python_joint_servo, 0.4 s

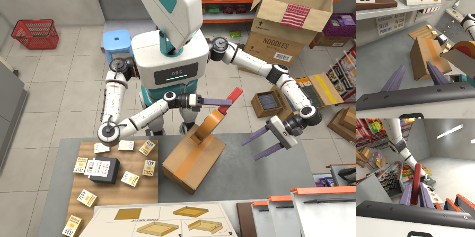R joints 86 22 -98 135 157 49 -141, 346 176 364, 41 91 13, 37 -29 88, 22. L joints 78 51 -55 74 118 -87 -23, 551 207 287, 8 -75 -65, -78 -46 43, 74. Torso joints 355. Base. Camera 733 -179 1124, -44 14 -89, 29 96 1
right.servo_j([1.495, 0.383, -1.706, 2.360, 2.747, 0.857, -2.465])
right.gripper.move(0.022)
left.servo_j([1.364, 0.885, -0.961, 1.295, 2.065, -1.527, -0.403])
left.gripper.move(0.074)
torso.move(0.355)
base.move(0.000, 0.000, 0.000)

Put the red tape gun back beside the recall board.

right.servo_j([1.943, 0.760, -1.996, 2.455, 2.850, 0.569, -2.104])
right.gripper.move(0.000)
left.servo_j([1.232, 0.960, -0.915, 1.413, 2.113, -1.418, -0.526])
left.gripper.move(0.060)
torso.move(0.354)
